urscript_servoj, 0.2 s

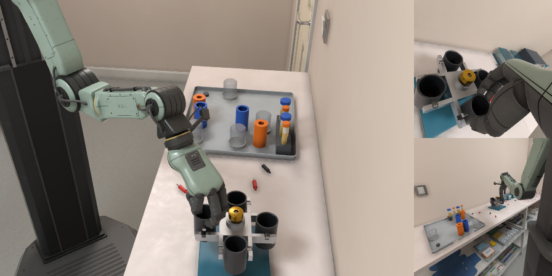R joints -17 21 91 -9 -75 13, 694 167 147, 1 -2 -100, 100 5 1, 44, tips 20 23 149, 31 86 150, 8 87 150, -13 52 68. Torso joints 816. Base. Camera 1317 -233 883, -68 44 -58, 54 84 0
servoj([-0.2888, 0.3617, 1.5889, -0.1642, -1.3140, 0.2233])
rq_move(158)
set_thumb([0.020, 0.023, 0.149])
set_index([0.031, 0.086, 0.150])
set_middle([0.008, 0.087, 0.150])
set_ring([-0.013, 0.052, 0.068])
set_torso([0.816])
set_base([0.000, 0.000, 0.0000])

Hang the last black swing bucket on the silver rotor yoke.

servoj([-0.2887, 0.3520, 1.5617, -0.1663, -1.2734, 0.2299])
rq_move(190)
set_thumb([0.021, 0.041, 0.145])
set_index([0.030, 0.078, 0.149])
set_middle([0.008, 0.078, 0.147])
